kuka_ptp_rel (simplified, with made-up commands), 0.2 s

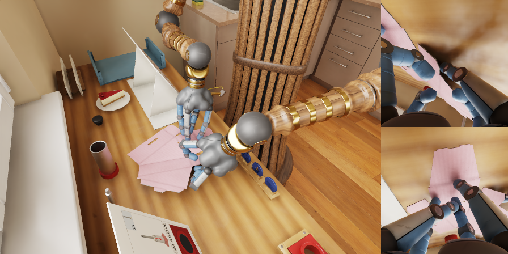R joints 83 30 -121 118 16 -90 43, 507 -153 29, 24 0 -97, 97 5 24, 0, tips 0 26 162, 32 7 189, -1 34 190, -32 4 189. L joints 33 45 -91 80 69 -58 -47, 651 -65 21, 0 -53 -85, -2 85 -53, 15, tips 0 0 179, 34 0 132, 0 -34 132, -34 0 132. Torso joints 548. Base. Camera 1064 135 646, -64 -34 -69, -44 90 -4

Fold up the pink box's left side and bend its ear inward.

L: PTP_REL {A1 0.70, A2 -0.71, A3 -0.24, A4 1.21, A5 -0.77, A6 0.38, A7 0.93}
